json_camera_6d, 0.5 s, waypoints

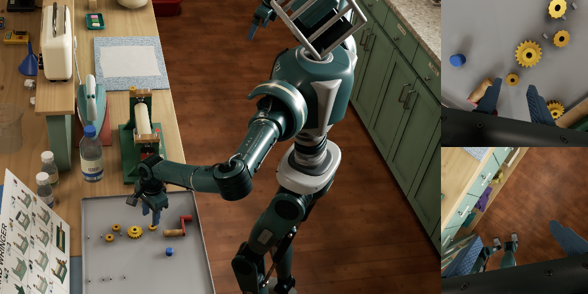R 139 -437 2203, -32 63 71, 50 -52 69, 110. L -214 213 1811, -9 75 65, -64 -54 54, 42. Base. Camera 2286, 9 -75 -65
{"right": {"position": [0.139, -0.437, 2.203], "rotation": [-0.807, -0.572, 0.147, 0.497, -0.524, 0.692], "gripper": 0.110}, "left": {"position": [-0.214, 0.213, 1.811], "rotation": [-0.762, 0.370, -0.532, -0.641, -0.545, 0.540], "gripper": 0.042}, "base": [0.000, 0.000, 0.000]}

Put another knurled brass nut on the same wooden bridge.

{"right": {"position": [0.138, -0.437, 2.203], "rotation": [-0.807, -0.572, 0.147, 0.497, -0.524, 0.692], "gripper": 0.110}, "left": {"position": [-0.213, 0.247, 1.842], "rotation": [-0.758, 0.372, -0.535, -0.646, -0.543, 0.537], "gripper": 0.042}, "base": [0.000, 0.000, 0.000]}
